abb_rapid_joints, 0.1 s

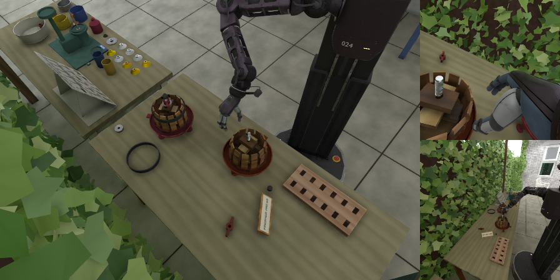R joints 19 82 -53 121 21 -51 102, 413 -334 199, 13 20 -97, 85 -53 1, 57, tips 13 4 105, 20 74 105, 6 75 105, -8 34 54, -18 32 49. Torso joints 810. Base. Camera 1018 -85 1082, -47 -28 -83, -42 91 -7
MoveAbsJ [19.5,81.5,-53.2,121.2,21.0,-51.0,101.8], vmax, fine, tool0;
g_MoveTo 57.4;
Set_thumb [12.6,4.4,104.8];
Set_index [19.9,74.1,105.5];
Set_middle [5.6,74.7,105.4];
Set_ring [-8.1,34.5,54.0];
Set_little [-18.3,32.5,49.1];
Set_torso [810.4];
Set_base [0.0,0.0,0.0];

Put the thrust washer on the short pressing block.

MoveAbsJ [17.3,87.0,-52.9,121.4,21.0,-49.6,107.3], vmax, fine, tool0;
g_MoveTo 57.6;
Set_thumb [12.5,4.8,104.8];
Set_index [19.9,74.6,105.4];
Set_middle [5.5,74.9,105.4];
Set_ring [-8.0,33.9,55.1];
Set_little [-17.2,32.5,50.1];
